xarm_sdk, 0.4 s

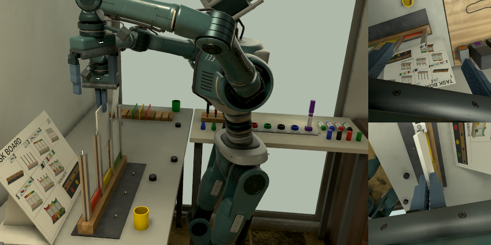R 489 94 331, 0 0 -100, 96 -27 0, 4. L 496 355 489, 0 0 -100, 70 71 0, 110. Base. Camera 463 1306 763, -19 -91 -37, -98 19 3
right.set_servo_cartesian([489.4, 94.0, 330.8, 179.8, -0.1, 74.5])
right.set_gripper_position(32)
left.set_servo_cartesian([496.3, 354.6, 489.4, -179.9, 0.2, 135.2])
left.set_gripper_position(850)
base.move(0.0, 0.0, 0.0)

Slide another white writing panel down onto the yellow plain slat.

right.set_servo_cartesian([489.4, 94.0, 248.4, 179.8, -0.2, 74.5])
right.set_gripper_position(1)
left.set_servo_cartesian([496.2, 354.5, 489.4, -180.0, 0.2, 135.2])
base.move(-0.1, 0.0, 0.0)
